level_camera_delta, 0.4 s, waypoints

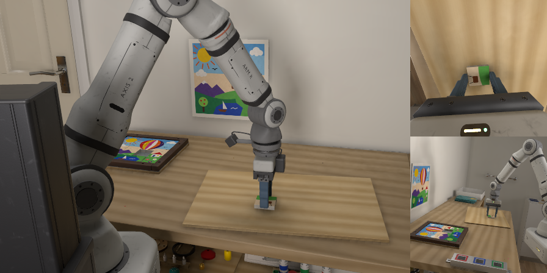R 131 532 998, 0 100 0, 26 0 97, 51. Base. Camera 561, -1 34 94, 100 4 0

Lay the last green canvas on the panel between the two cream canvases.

R500496500500501500489 B500500500
